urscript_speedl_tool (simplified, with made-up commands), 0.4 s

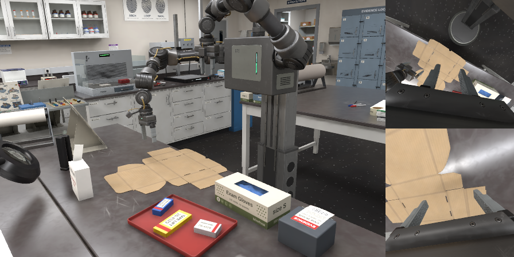R -236 464 1451, 7 99 -10, -53 12 84, 110. L 64 141 1448, 0 100 9, 79 5 -61, 45. Base. Camera 582, -1 28 96, 100 4 0

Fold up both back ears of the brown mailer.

right: speedl(in_tool([0.000, 0.000, 0.000, 0.00, 0.00, 0.00]), a=5)
right: rq_move(0)
left: speedl(in_tool([-0.075, 0.012, 0.035, 0.09, 0.10, -0.71]), a=5)
left: rq_move(153)
set_base([0.000, 0.000, 0.000])
